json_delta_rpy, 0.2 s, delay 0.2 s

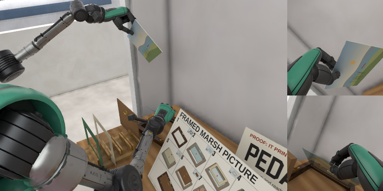R 696 -164 107, 67 23 -71, 74 -12 66, 0, tips 15 40 124, 24 53 124, 7 51 124, -10 43 56, -22 42 51. L 662 -62 504, 49 -27 -82, -70 44 -56, 0, tips 15 -39 124, 23 -51 125, 6 -50 125, -10 -43 56, -22 -42 51. Base. Camera -153 -583 714, 76 46 -46, 48 -87 -8

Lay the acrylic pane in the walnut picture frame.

{"right": {"position": {"x": -8.9, "y": 4.0, "z": -14.2}, "rotation": {"roll": -3.6, "pitch": -1.5, "yaw": -0.1}, "thumb": {"thumb_x": 0.4, "thumb_y": -8.5, "thumb_z": 4.0}, "index": {"index_x": 1.1, "index_y": 3.4, "index_z": 1.9}, "middle": {"middle_x": 0.2, "middle_y": 3.3, "middle_z": 2.4}}}
